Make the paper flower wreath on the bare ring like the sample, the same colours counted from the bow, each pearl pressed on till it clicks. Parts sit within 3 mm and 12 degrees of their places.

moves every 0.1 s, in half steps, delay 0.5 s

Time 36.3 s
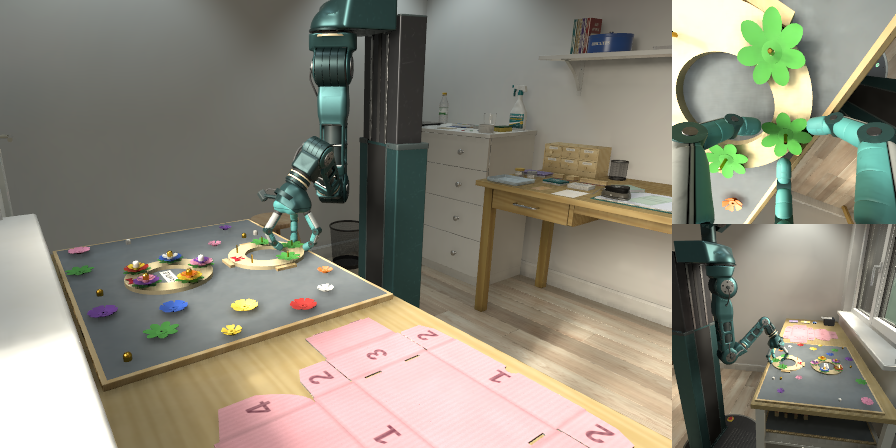C515 R473596539499600500584501555057t500463642i532519643m468518643e498573604

R489464496i507504504m493504504
R467462485500502500500t500496501
R441470473500504500500
R416478466500506500500t500499500
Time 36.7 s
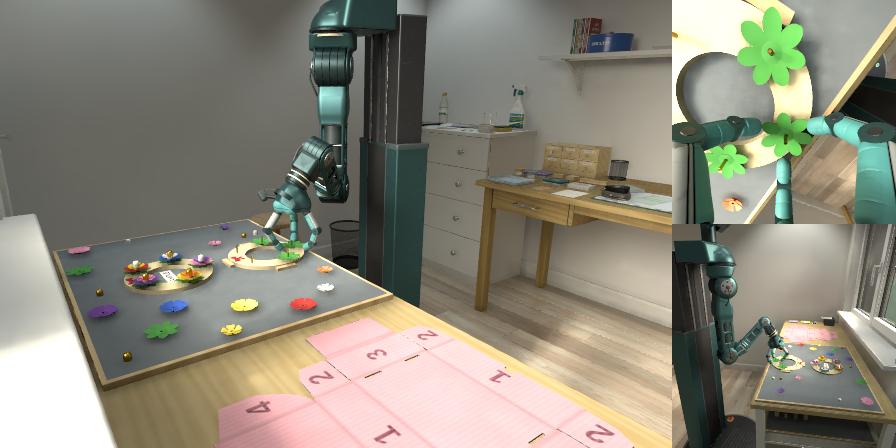C515 R473596539499600500584501555059t500462644i533519644m467519644e498573604

R406482460500506500500
R402478459500506500500
R404470458500506500500
R406464460500506500500
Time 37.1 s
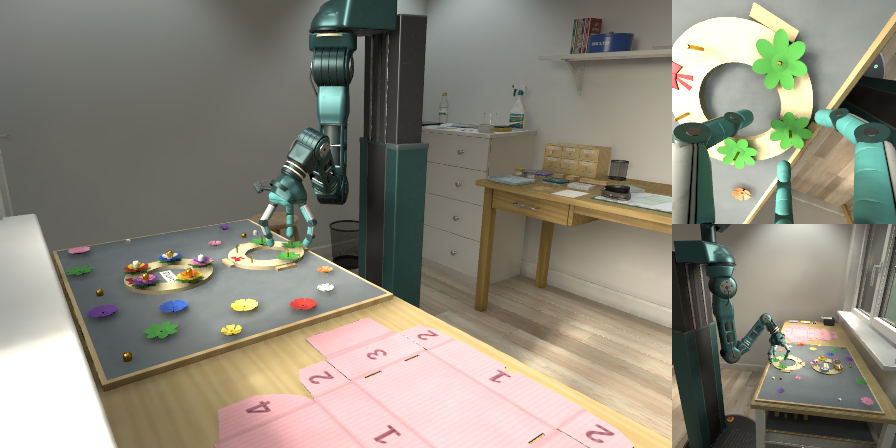C515 R469590537499600499584502554083t500451652i543525652m457525652e496573598

R408460461499506502500
R408460461499506502500
R408458461499506502500
R408458461500506500500
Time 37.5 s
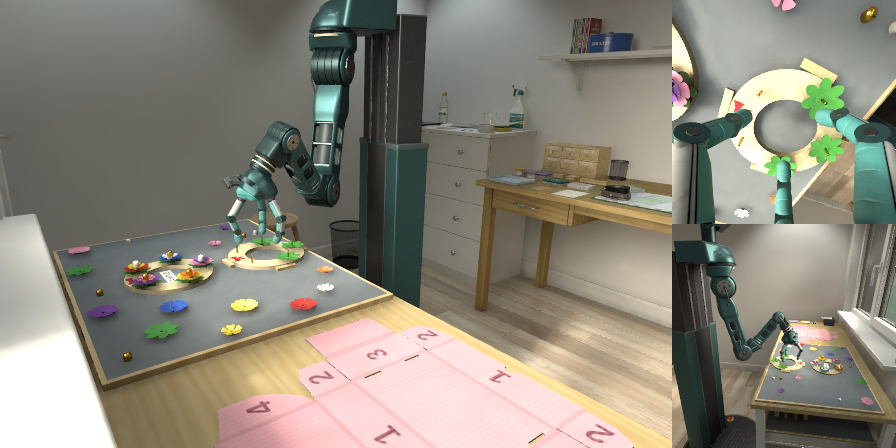C515 R451586530499600500586501551084t500450652i543525652m457525652e488570584

R408458461500506500500
R408460461497506501500
R408460461497506501500
R408458461499506502500
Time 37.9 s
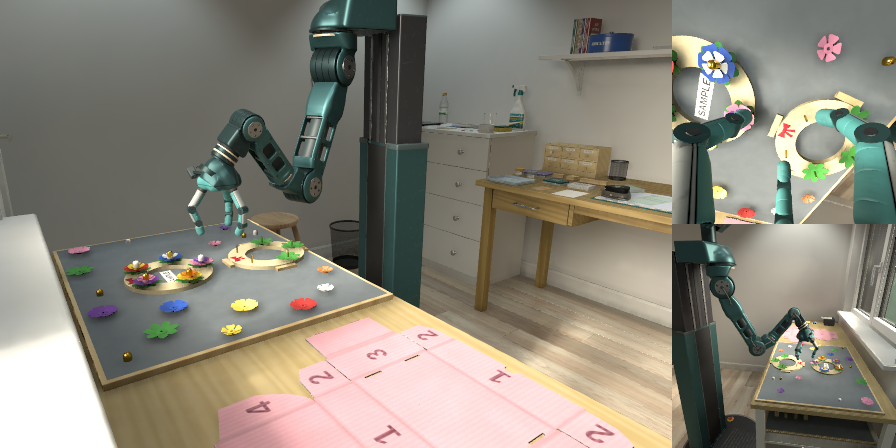C515 R431578521500600500588500547084t500450652i543525652m457525652e475563571

R408458461499508502500
R408460459
R408460461498506499500
R413460462498506499500
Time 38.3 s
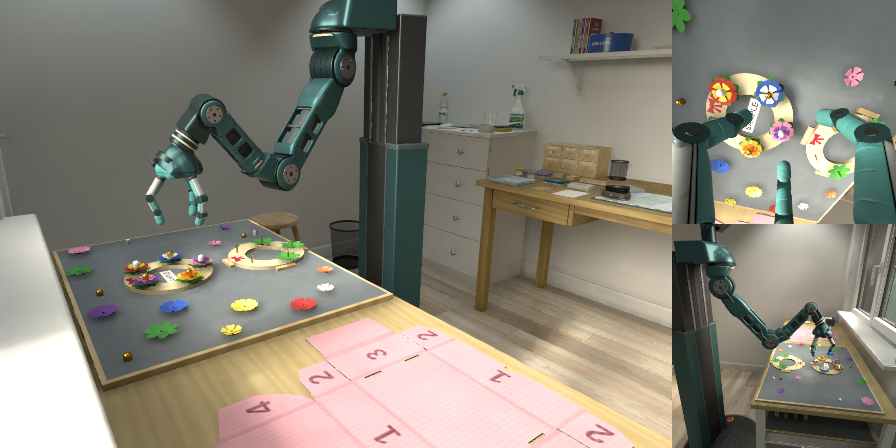C515 R411569513500600500590500543084t500450652i543525652m457525652e461552560

R417462464499506502500
R430470468499504502500
R445476474499504502500
R469486484
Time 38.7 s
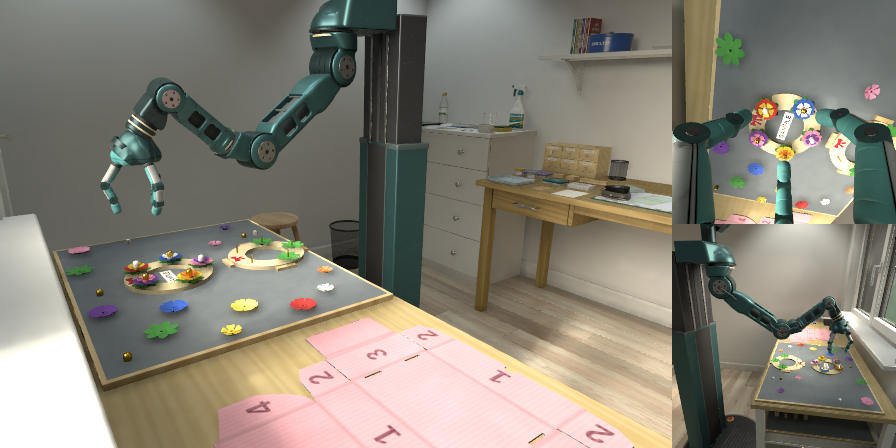C515 R392561505500600500592500539084t500450652i543525652m457525652e448536553

R488494492
hold
hold
hold
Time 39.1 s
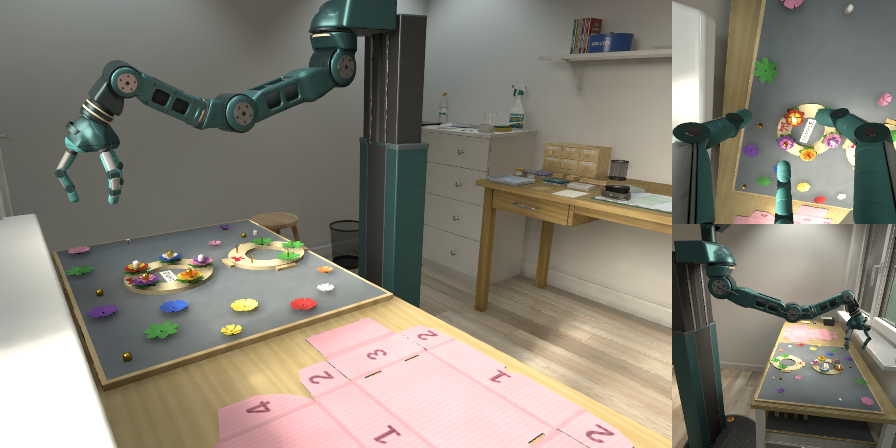C515 R375553498501600501594499535084t500450652i543525652m457525652e438512547

R500500500
R500500500
R500508500e501514503
R500522500e501528503
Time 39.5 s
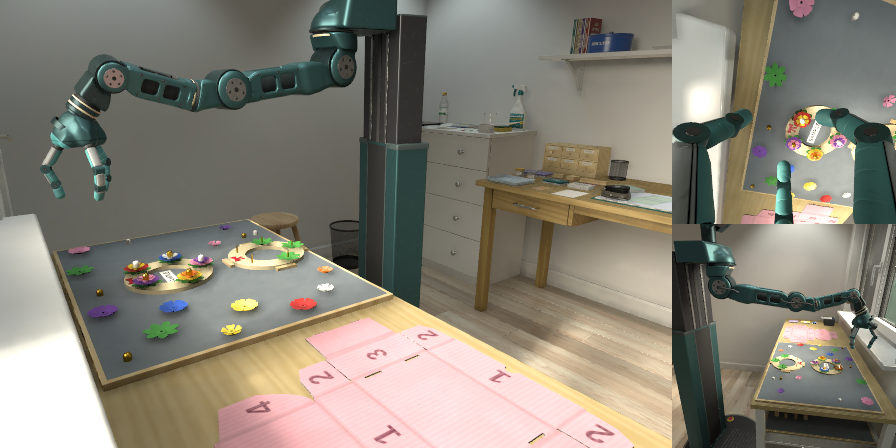C515 R371551496501600500594499534084t500450652i543525652m457525652e435502546

R500536500e500540500
R500544500e500546500
R500554500e500554500
R500562500e501556503
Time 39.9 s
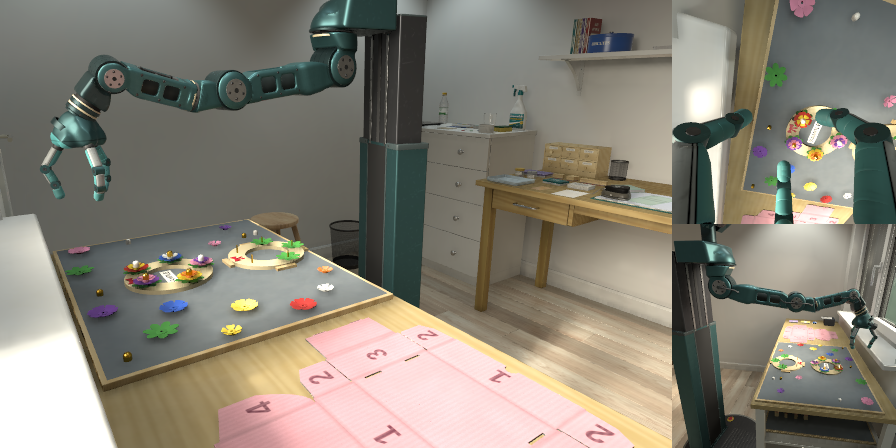C515 R371552496500600500594500534084t500450652i543525652m457525652e435502546

R500556500e500552500
R500552500e500550500
R500544500e500548500
R500546500e500548500
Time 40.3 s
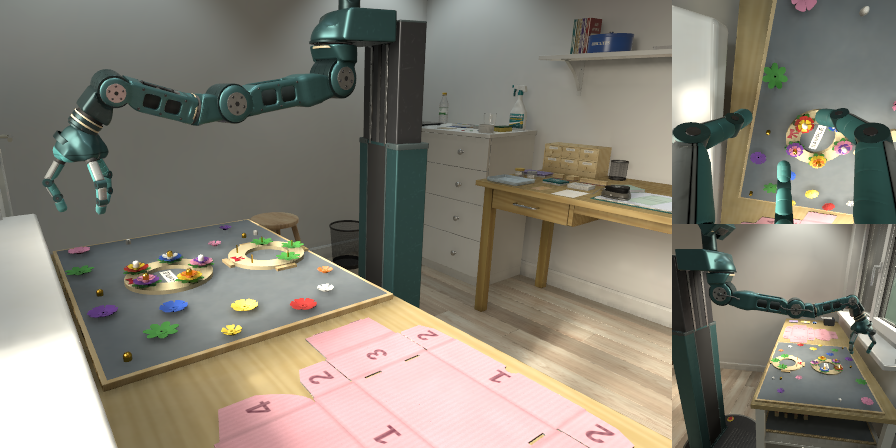C515 R371560496500600500594500534084t500450652i543525652m457525652e435509546

R500546500e500548500
R500548500e500548500
R500546500e500548500
R500544500e500548500
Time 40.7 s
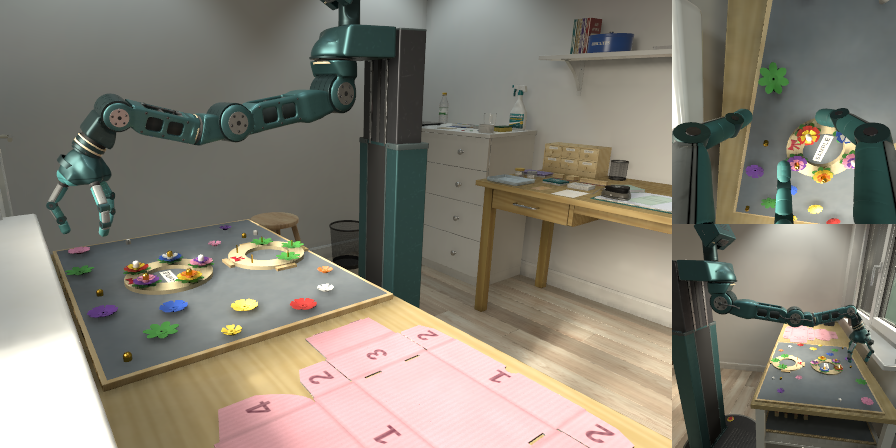C515 R371572496500600500594500534084t500450652i543525652m457525652e436520546

R500538500e500544500
R500528500e500536500
R500516500
hold
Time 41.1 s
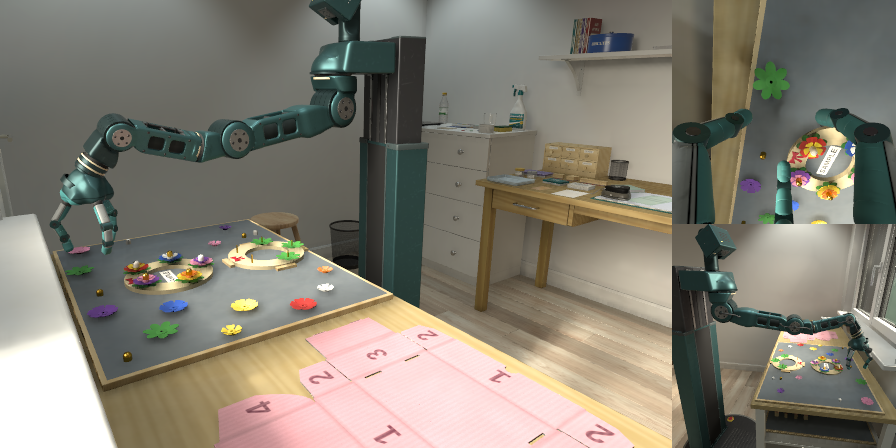C515 R371581496500600500594500534084t500450652i543525652m457525652e436530546

hold
hold
hold
hold
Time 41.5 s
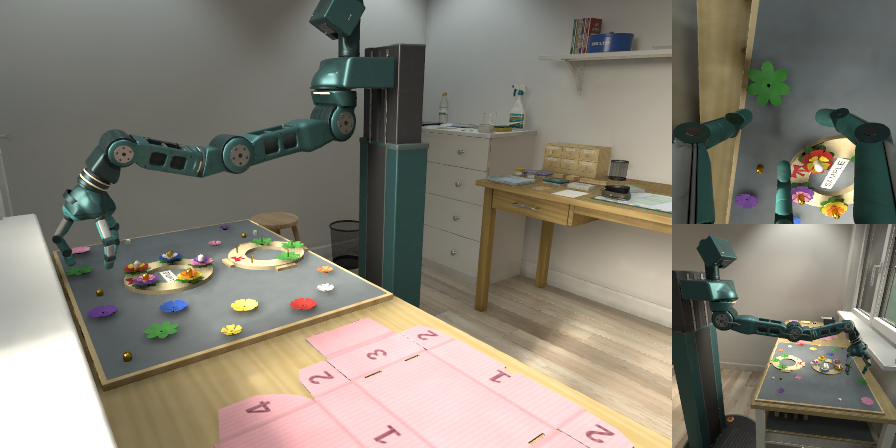C515 R371589496500600500594500534084t500450652i543525652m457525652e435539546

R498510499
R496522499
R496528501
R496528501
R496522499497500501500
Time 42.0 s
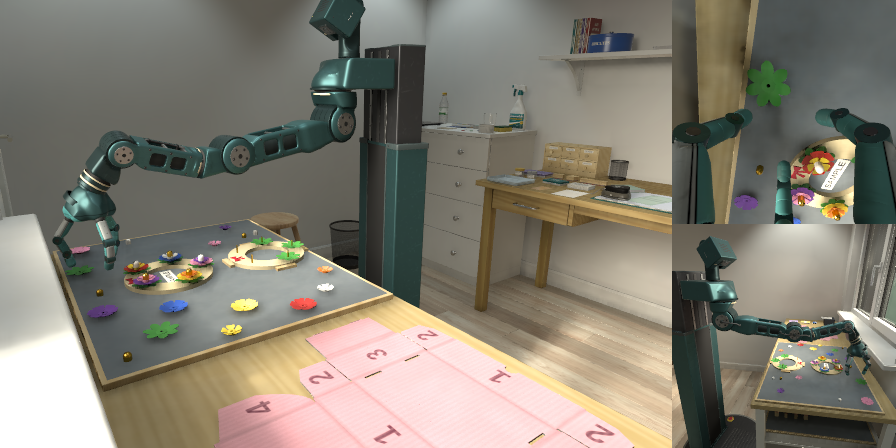C515 R371589496500600500594500534084t500450652i543525652m457525652e435540546

R497514501
R499508510
R499504523
R497500530
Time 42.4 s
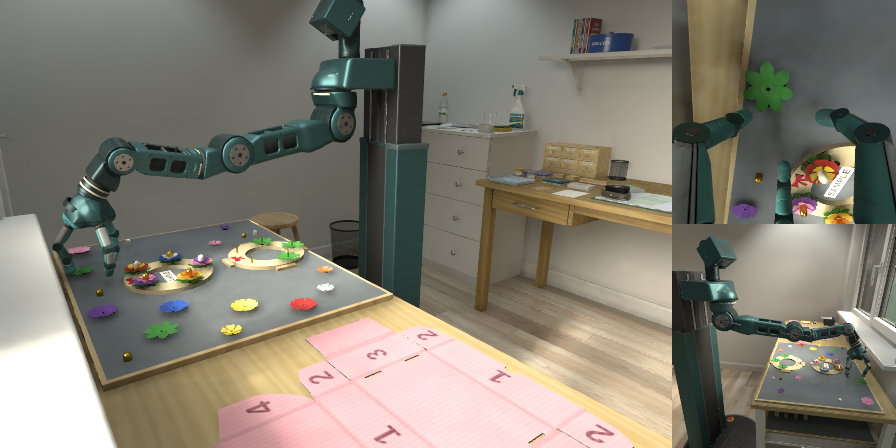C515 R370593496500600500594500534084t500450652i543525652m457525652e435539546

R496500532
R499500531
R499500531
R498500533
